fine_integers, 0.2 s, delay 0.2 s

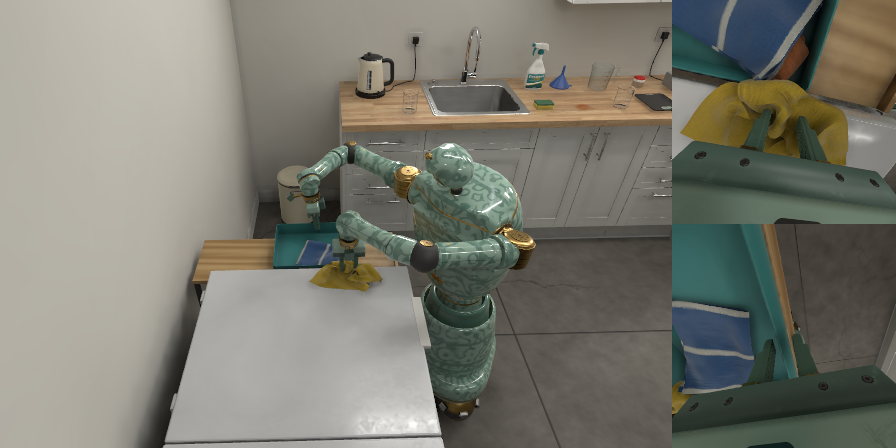R 410 -439 71, -8 10 -99, -56 -83 -4, 26. L 465 -157 79, -3 -5 -100, -82 57 0, 36. Base. Camera 1216 827 1238, -46 -64 -61, -81 59 -1
41041,-43883,7117,-29310,8900,1697,2578,46519,-15733,7935,14297,-27399,449,3579,0,0,0

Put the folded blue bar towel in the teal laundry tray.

41103,-43503,10588,-29342,8719,1658,2578,46657,-15257,10092,14510,-27836,86,3580,3,8,1
